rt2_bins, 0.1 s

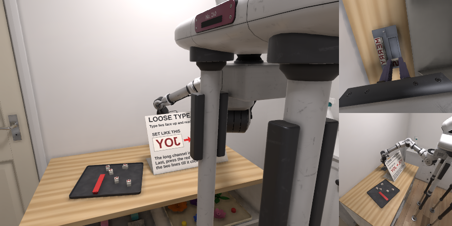R 823 45 886, 1 -21 -98, -100 -4 0, 18. Base. Camera -359 401 1358, 93 -29 -25, -30 -95 -3

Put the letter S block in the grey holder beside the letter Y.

0 128 127 127 128 128 128 255 128 128 128
